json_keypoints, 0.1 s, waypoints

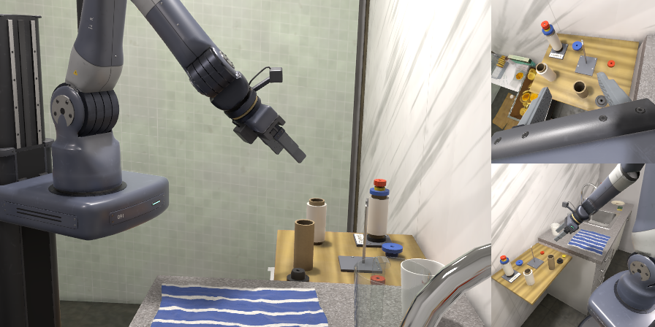R 481 107 253, 42 59 -69, 81 -59 -1, 76. Base. Camera 942 -938 476, -46 86 -21, 88 47 1
{"arm": {"points": [430.7, 36.2, 336.1, 442.0, 134.9, 253.4, 519.9, 78.6, 252.7]}, "base": [0.0, 0.0, 0.000]}

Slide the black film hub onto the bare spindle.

{"arm": {"points": [472.1, -7.3, 195.9, 476.0, 85.1, 111.5, 540.5, 54.1, 110.9]}, "base": [0.3, 0.4, 0.001]}
